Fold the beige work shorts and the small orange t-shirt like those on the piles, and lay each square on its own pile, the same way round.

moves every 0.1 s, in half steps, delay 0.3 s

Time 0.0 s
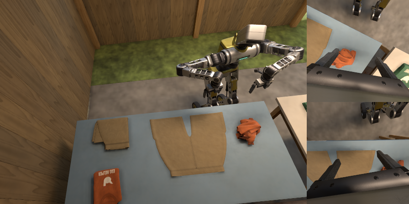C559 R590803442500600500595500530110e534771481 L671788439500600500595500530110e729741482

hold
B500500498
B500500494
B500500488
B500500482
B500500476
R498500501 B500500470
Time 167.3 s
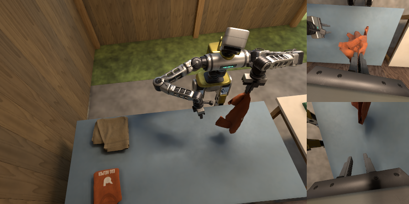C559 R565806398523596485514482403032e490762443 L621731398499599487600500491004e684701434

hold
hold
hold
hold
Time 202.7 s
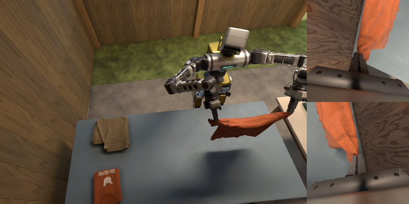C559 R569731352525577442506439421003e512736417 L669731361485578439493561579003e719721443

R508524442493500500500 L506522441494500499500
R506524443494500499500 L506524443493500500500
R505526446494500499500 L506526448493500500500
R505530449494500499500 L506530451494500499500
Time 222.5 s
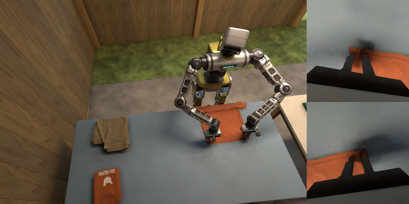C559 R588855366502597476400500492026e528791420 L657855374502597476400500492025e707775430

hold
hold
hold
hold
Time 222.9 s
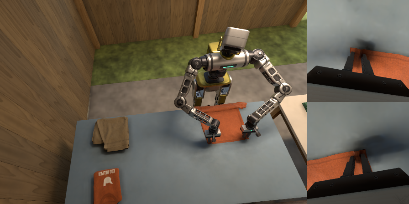C559 R588855366503597476400501492020e528791420 L657855373502597476400500492022e707775430

R500506500500500500503
hold
R500504500500500500490 L500506500500500500490
R500504500500500500490 L500506500500500500490
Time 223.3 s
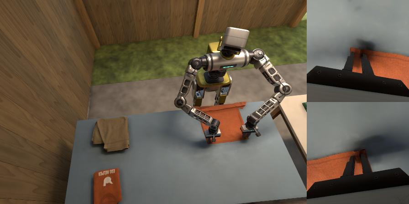C559 R588855366503597476400501492020e528791420 L657855373502597476400500492022e707775430

R499506498500502500490 L500504500502500499494
R497504499501502502494 L500506500502500499494
R498504501501500502494
R500506500
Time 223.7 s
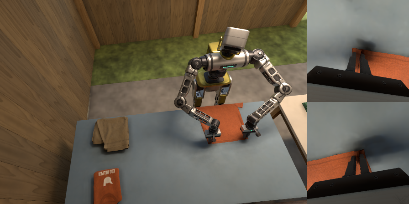C559 R588855366503597476400501491013e528791420 L657855373502597475400500492012e707775430

L503504501
hold
L502506499
hold
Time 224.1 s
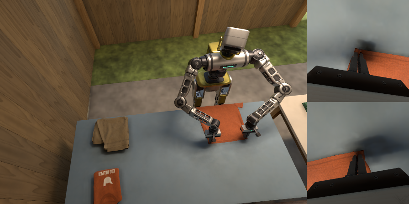C559 R588855366502597476400500492004e528791420 L657855373502597476400500492004e706775430

hold
hold
hold
hold
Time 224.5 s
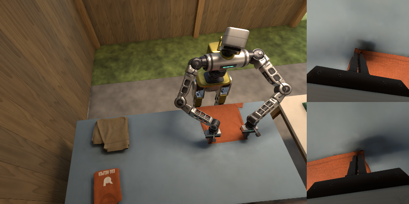C559 R588855366502597476400500492004e528791420 L657855373502597476400500492004e707775430

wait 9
L503508501
hold
L503506501
hold
hold
hold
L502508499
hold
L503506501
hold
R500508500
hold
R500506500 L502508499
hold
hold
hold
hold
L503506501
hold
L502508499
hold
hold
hold
hold
hold
L503506501
hold
L502508499
hold
hold
hold
hold
hold
R499500496 L502500496
R501494490 L502494489
R502488484 L502488482500498500500
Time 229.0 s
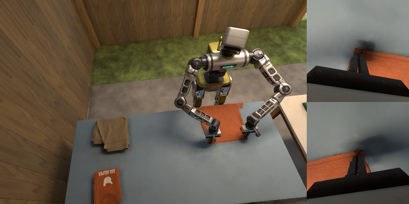C559 R588855366502597476400500492004e528791420 L657855373502597476400500492004e706775430

R502484482 L502484482
R503488479 L503488479
R503494476 L502494474
R503498472 L502498470
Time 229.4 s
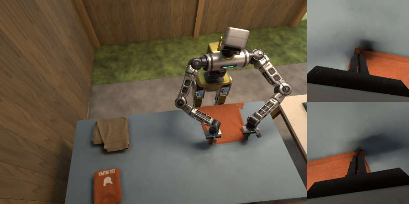C559 R588853363502597476400500492004e529790419 L657853371502597476400500491004e706774429

R502500470 L502500467
R502500467 L504500466
R504500466 L504500466
R502500467 L504500466
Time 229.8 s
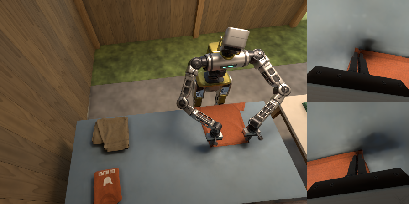C559 R589852359502597476400500492004e532789417 L657852366502597476400500491004e703774427

R504500469 L502500467
R502502470 L504502469
R501504473 L505504471
R502506474 L504506473
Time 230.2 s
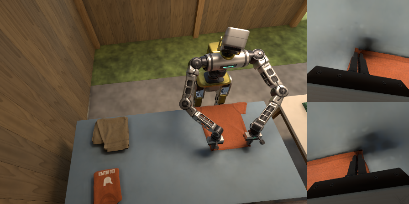C559 R589852351502597476400500492004e537788414 L658852358502597476400500491004e699774425

R502506477 L501508476
R501506480 L501508480
R502506484 L502506484
R502504492 L503504491
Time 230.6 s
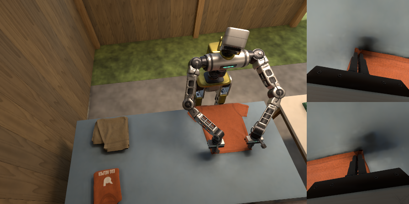C559 R590853345502597476400500492004e542786412 L659853351502597476400500491004e693775422

L501502497
L500500500
hold
hold
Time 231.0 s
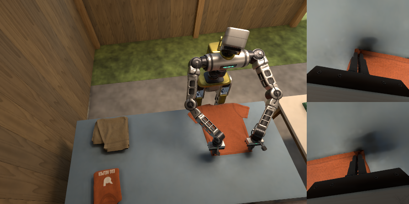C559 R590854342502597476400500492004e546786411 L659854348502597476400500491004e689776421

hold
hold
R499502498
hold
R500500500
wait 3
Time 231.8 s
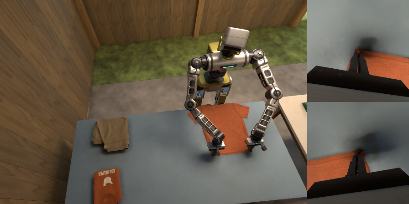C559 R590854342502597476400500492004e546786411 L659854348502597476400500491004e689776421

R498502497 L499502496
R497502492 L496502491
R498502489498498501500 L495502489500502500500
R499502491 L496504491
hold
R499500498 L499500498
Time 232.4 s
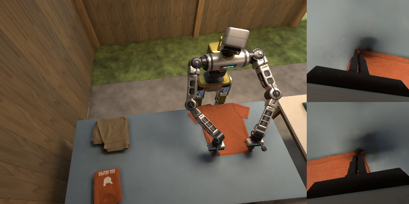C559 R589855341502597476400500492004e547786411 L658854347502597476400500491004e688776421

hold
hold
hold
L500502500
R500502500 L500504500
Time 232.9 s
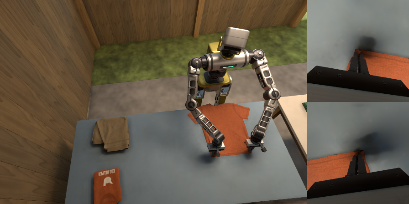C559 R589855340502597476400500491004e548785411 L658855346502597476400500492004e686776420

hold
R500502500 L499504498
hold
L500502500
hold
